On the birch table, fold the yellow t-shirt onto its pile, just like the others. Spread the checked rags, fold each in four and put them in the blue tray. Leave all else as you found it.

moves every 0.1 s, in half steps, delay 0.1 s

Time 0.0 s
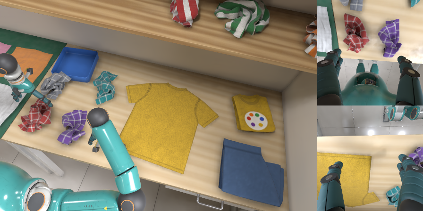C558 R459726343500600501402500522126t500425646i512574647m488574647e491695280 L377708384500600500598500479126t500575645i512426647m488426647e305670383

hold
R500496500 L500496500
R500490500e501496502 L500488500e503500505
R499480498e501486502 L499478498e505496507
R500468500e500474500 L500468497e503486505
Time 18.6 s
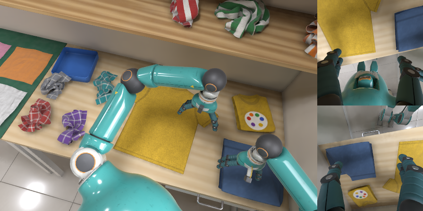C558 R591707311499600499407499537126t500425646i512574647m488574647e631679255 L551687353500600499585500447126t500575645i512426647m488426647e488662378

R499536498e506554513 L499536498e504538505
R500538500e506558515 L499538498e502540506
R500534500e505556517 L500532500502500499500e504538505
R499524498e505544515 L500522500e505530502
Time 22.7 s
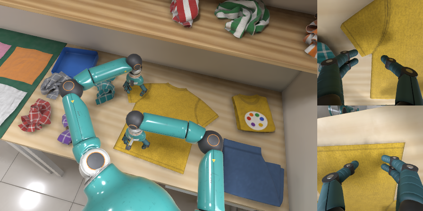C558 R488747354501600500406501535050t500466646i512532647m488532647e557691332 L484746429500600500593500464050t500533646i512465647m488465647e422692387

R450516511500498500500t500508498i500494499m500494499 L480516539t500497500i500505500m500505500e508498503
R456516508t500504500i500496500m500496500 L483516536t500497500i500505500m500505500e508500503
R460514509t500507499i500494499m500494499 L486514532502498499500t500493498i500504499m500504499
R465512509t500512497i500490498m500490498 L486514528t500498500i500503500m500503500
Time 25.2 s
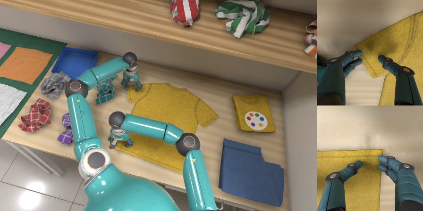C558 R472758359500600499406500533037t500472645i512526646m488526646e541699332 L479758442500600500594500467037t500527645i512474647m488474647e425696389

R499506498 L500506500
R500506500 L499506498
R500506500 L500506500
R500504500 L500506500
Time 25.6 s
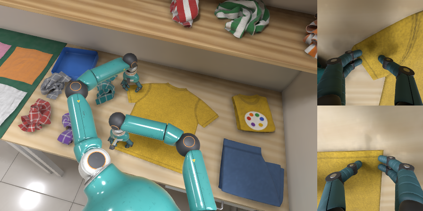C558 R472759358500600499406500533037t500472645i512526646m488526646e541699332 L479759442500600500594500467037t500527645i512474647m488474647e425696390

R500506500 L500506500
L500506500
L500508500
Rt500500501
hold
Rm500501501
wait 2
Rt500501500m500499500 Lt500499500i500501500
R500506500500500500500t500504499i500497499m500497499 L500506500t500495499i500504499m500504499
R502506499499500498500t500509498i500494499m500493499 L502506499t500490497i500508498m500507498
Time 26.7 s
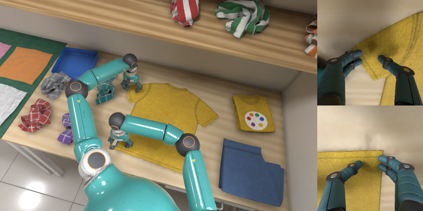C558 R472759358500600500406500533036t500473645i512526646m488526647e541699332 L479760442500600500594500467036t500527645i512474647m488474646e425697390

R502504499498500496500t500515495i500489497m500489497 Lt500484495i500513497m500513497
R502504499t500520493i500485496m500484496 L502506499t500480493i500516496m500516496
R503504501499500498500t500517494i500486496m500486496 L504504498m500513497
R504502500499500498500t500509497i500491498m500491498 Lt500492498i500508498
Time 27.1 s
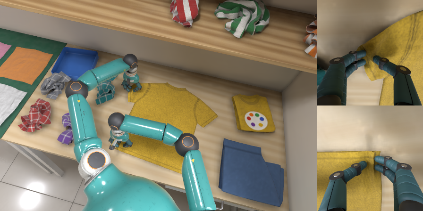C558 R472760358502600499406502533006t500490640i512514643m488513643e540699332 L479760442500600500594500467004t500509640i512488643m488488643e426697390

R504502498t500501501i500497500m500497500 L504502498t500500502i500502501m500502501
R502504499t500498503i500500502m500499501 L504504498t500503503i500500502m500499502
R502506499t500496503i500502502m500502501 L504506498t500505503i500497502m500497502
R504506498t500492504i500505503m500505503 L504508498t500508504i500495503m500495503
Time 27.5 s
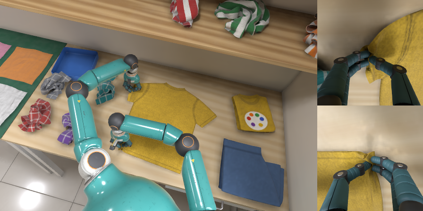C558 R473760358502600499406503533000t500493641i512510643m488509643e541699332 L480760441500600500594500467000t500507641i512491644m488491643e426697390

R504506498t500491504i500507503m500507503 Lt500509504i500493503m500493503
R504506498t500493503i500505503 L504508498t500506503i500495503m500495503
R504506498t500499501i500502501m500503501 L503508501t500505503i500495503
Rt500504499i500498500m500499500 L503508501t500503502i500496502m500496502
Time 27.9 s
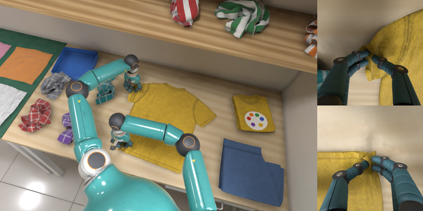C558 R474759358502600499406502534009t500487644i512513645m488513645e542699332 L481760441500600501594500467009t500514644i512488645m488488645e426697390

R502508499t500511496i500492497m500493498 L502508499t500496499i500502500m500502500
R504506498t500517492i500487495m500487496 L502508499t500489495i500508497m500507498
Rt500518491i500485494m500485495 L504508498t500483492i500513495m500513496
R504504500t500517491i500486494m500486494 Lt500482491i500515494m500514494
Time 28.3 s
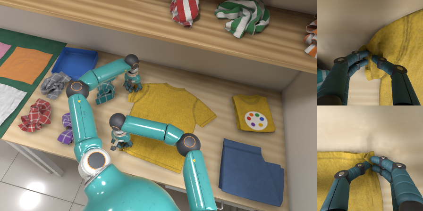C558 R474760358502600499406502533000t500494641i512508644m488509643e542699332 L481760441500600500594500467000t500508642i512492644m488491644e426697390

R504504498i500486494 L504504498t500485493i500513495m500512495
R504506498t500518489i500485493m500485493 L504504500t500483491i500515494m500514494
R504506498t500519489i500483493m500483493 L504506500t500481489i500517492m500516493
Rt500519488i500483492 L504506498t500481488m500517492
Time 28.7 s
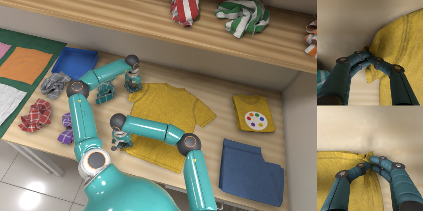C558 R474760357502600499406502533000t500495641i512508644m488508644e543699332 L482760441500600500594500467000t500504642i512494644m488493644e427697390

R504504500t500520488m500483492 Lt500480488i500518491
Ri500483492m500483492
R502506499
Lm500517492
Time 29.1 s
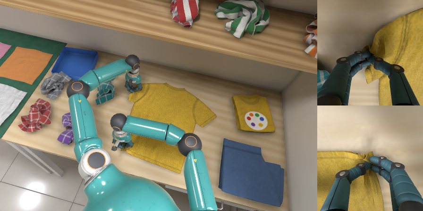C558 R475760357502600499406502533000t500495642i512507644m488508644e543699332 L482760441500600500594500467000t500504642i512494644m488494644e427697390

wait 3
R502504499 L502502499501500502500
R502502499500500500500 L502498499
R503498501501500502500 L504494500
R503496501502500504500 L504488500501500502500m500517491
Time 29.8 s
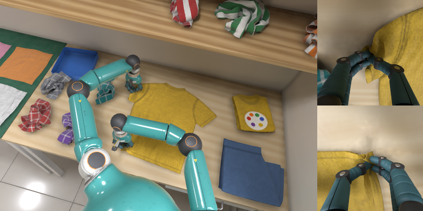C558 R475760357502600499406502533000t500495642i512507644m488508644e544699332 L482760440499600501594501467000t500504642i512494644m488494644e427697390

R502494499502500504500 L504486498
R502494499502500504500 L504484498503500501500
R502494499500500504500 L504484498503500501500
R502492499501500506500 L506484499503500503500
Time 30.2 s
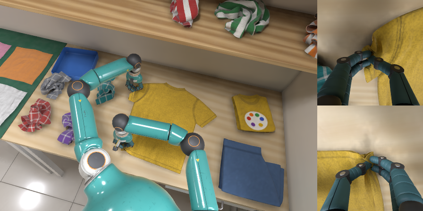C558 R475758357499600500406499533000t500495642i512507644m488508644e546699333 L483757440498600502594502467000t500504642i512494644m488494644e427696390

R504492498502502506500 L510482498503500503500
R504492498502502506500 L511482495503502503500
R504492498502500506500 L511482495503502503500
R504490498502500505500 L511482495504500505500
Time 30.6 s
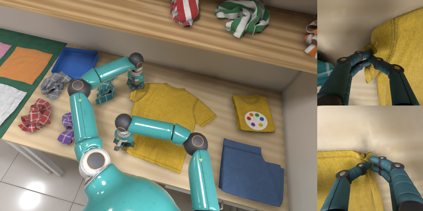C558 R476757357495600502406495534000t500495642i512507644m488508644e549699333 L485753440496600504594505466000t500504642i512495644m488494644e428695390

R504490498503500507500 L513480494504500505500
R506492499501500508500 L514480496506500504500t500479487
R506492499501500508500 L515482495506500504500
R506490498503500507500 L517482493504500505500
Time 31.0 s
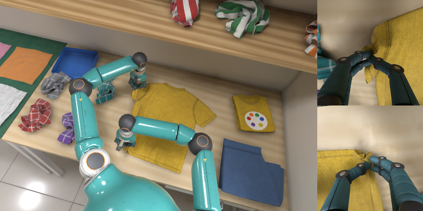C558 R477755357489599504406488533000t500495642i512507644m488508644e555699333 L488748439493599509594510467000t500504642i512494644m488494644e431693391

R507490497504500509500 L518480492507502506500i500518491
R507490497502500510500 L523478492507502506500
R510490498502500510500 L526478491508502508500m500518491
R510490498504500509500 L531478491510500509500
